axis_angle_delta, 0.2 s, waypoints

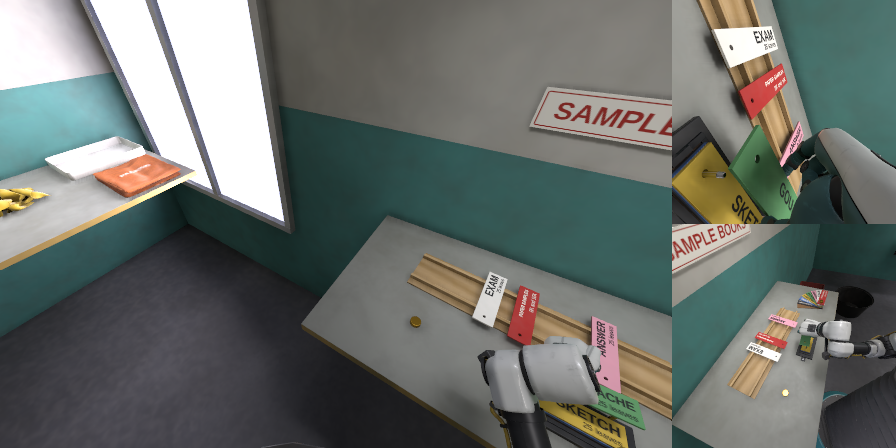R 340 -412 92, -18 -53 -83, 93 -36 2, 30, tips 15 16 124, 15 75 125, 6 45 62, -11 43 56, -22 42 51. Base. Camera 78 8 662, 76 11 -64, 14 -99 0

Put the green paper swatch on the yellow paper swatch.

position: -1.8 0.0 -1.3; rotation: 0.00 0.14 -0.99 3.4; gripper: 1.4; thumb: 0.1 1.7 -0.3; index: 0.2 -1.7 -0.4; middle: 0.0 -0.1 0.1; ring: 0.0 0.0 0.0; little: 0.0 0.0 0.0
base: 0.0 0.0 0.0
